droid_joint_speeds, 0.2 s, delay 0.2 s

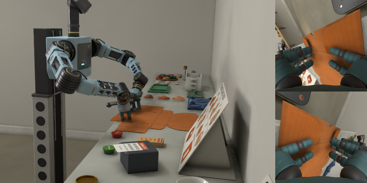R joints 57 54 -85 112 103 -46 -74, 369 -45 27, -12 71 -70, -36 62 70, 36, tips 18 -25 110, 19 27 111, -19 27 111, -19 -27 111. L joints 66 53 -95 111 108 -42 -75, 369 38 28, -13 -70 -70, 36 63 -69, 36, tips 19 26 110, 19 -27 111, -19 -27 111, -19 26 111. Torso joints 670. Base. Camera 856 -1765 502, -23 95 -19, 97 24 2

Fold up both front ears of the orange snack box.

[0.27, 0.11, -0.02, 0.32, -0.33, -0.15, 0.57, 0.65, -0.001, -0.005, 0.003, 0.000, 0.000, 0.000, 0.000, 0.000, 0.000, 0.000, 0.000, 0.000, 0.31, 0.12, -0.06, 0.34, -0.38, -0.10, 0.60, 0.66, 0.000, 0.000, 0.000, 0.000, 0.000, 0.000, 0.000, 0.000, 0.000, 0.000, 0.000, 0.000, 0.001, 0.000, 0.000, 0.00]
